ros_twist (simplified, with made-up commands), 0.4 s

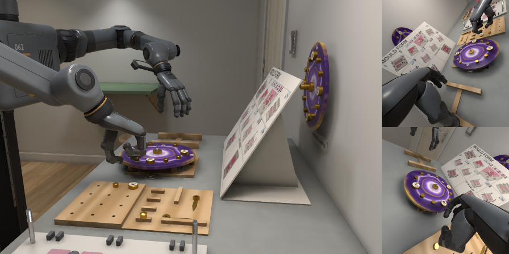R 493 -214 47, 0 -1 -100, 77 64 0, 8, tips 17 29 107, 26 64 108, 6 44 75, -13 40 66. L 507 156 101, -1 0 -100, -80 60 0, 82, tips 17 3 124, 28 -96 124, 6 -96 125, -17 -96 121. Base. Camera 765 -876 313, -17 95 -25, 98 18 0

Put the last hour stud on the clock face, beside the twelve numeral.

right_twist: {linear: {x: -0.029, y: -0.077, z: -0.097}, angular: {x: 0.00, y: 0.00, z: 0.00}}
right_gripper: {position: 0.009}
right_thumb: {thumb_x: 0.000, thumb_y: 0.000, thumb_z: 0.000}
right_index: {index_x: 0.000, index_y: 0.000, index_z: 0.000}
right_middle: {middle_x: 0.000, middle_y: 0.000, middle_z: 0.000}
right_ring: {ring_x: 0.000, ring_y: 0.000, ring_z: 0.000}
left_twist: {linear: {x: 0.000, y: 0.000, z: 0.000}, angular: {x: 0.00, y: 0.00, z: 0.00}}
left_gripper: {position: 0.082}
left_thumb: {thumb_x: 0.000, thumb_y: 0.000, thumb_z: 0.000}
left_index: {index_x: 0.000, index_y: 0.000, index_z: 0.000}
left_middle: {middle_x: 0.000, middle_y: 0.000, middle_z: 0.000}
left_ring: {ring_x: 0.000, ring_y: 0.000, ring_z: 0.000}
cmd_vel: {linear: {x: 0.000, y: 0.000}, angular: {z: 0.000}}
